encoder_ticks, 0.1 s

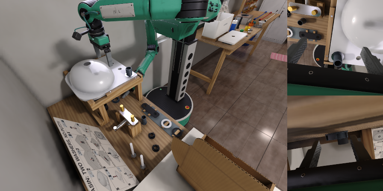R joints -7 -3 -27 90 127 31 55, 555 -44 25, 91 4 -42, -3 100 1, 60. L joints 105 21 -102 82 104 -85 58, 653 72 421, 0 0 -100, 0 -100 0, 110. Torso joints 704. Base. Camera 879 667 751, -43 -56 -70, -76 65 -5
1968,2017,1738,3074,3490,2404,2674,60,3239,2288,884,2977,3237,1077,2713,110,704,0,0,2048

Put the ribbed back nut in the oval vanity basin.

2000,2009,1743,3038,3496,2400,2674,76,3239,2288,884,2976,3237,1077,2713,110,704,0,0,2048
